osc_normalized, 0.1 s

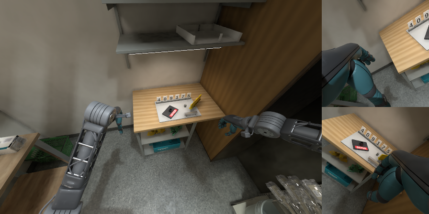R 446 -449 339, 0 0 -100, 100 0 0, 31, tips 15 24 125, 21 70 126, 4 70 125, -12 70 122. L 618 89 390, 0 0 -100, -100 0 0, 96, tips 15 12 123, 21 -106 124, 4 -106 125, -13 -107 122. Base. Camera 237 -22 859, 67 -19 -72, -28 -96 0

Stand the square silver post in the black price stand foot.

[0.001, -0.002, 0.003, 0.000, 0.000, 0.000, 0.36, 0.000, 0.000, 0.000, 0.000, 0.000, 0.000, 0.000, 0.000, 0.000, 0.000, 0.000, 0.000, 0.000, 0.000, 0.000, 0.000, 0.000, 0.000, -1.00, 0.000, 0.000, 0.000, 0.000, 0.000, 0.000, 0.000, 0.000, 0.000, 0.000, 0.000, 0.000, 0.179, -0.020, 0.029]
